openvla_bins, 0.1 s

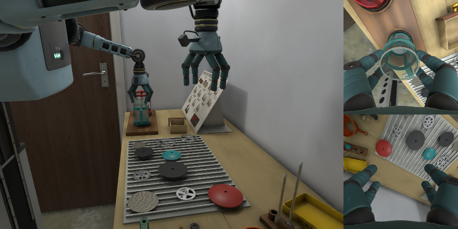R 90 -89 610, 1 95 31, -65 -24 73, 84, tips 18 -50 131, 19 50 131, -19 50 131, -19 -50 131. L -157 -75 1119, 2 95 32, 94 9 -33, 54, tips 19 33 130, 19 -37 131, -19 -39 131, -19 34 131. Base. Camera 1201, -1 -95 -32

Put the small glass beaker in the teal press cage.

128 128 128 128 128 128 191 128 128 128 128 128 128 128 128 128 128 128 128 128 130 129 128 128 128 90 128 128 128 128 128 128 128 128 128 128 128 128 128 128 128
